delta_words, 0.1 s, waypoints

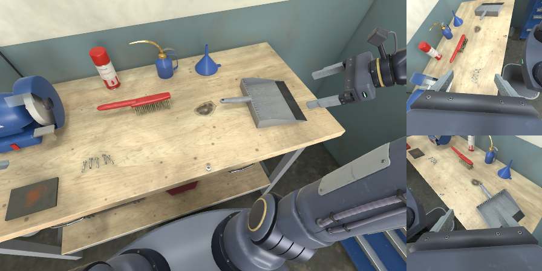R 300 376 403, -65 68 34, 36 -11 92, 97. L -415 332 210, 46 70 54, 50 30 -81, 97. Camera 644, 0 83 56, 100 0 0

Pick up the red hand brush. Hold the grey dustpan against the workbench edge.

R left 12 down 21 away 32 ccw 3 close 11 L right 3 down 24 away 48 tipaway 1 ccw 1 close 11
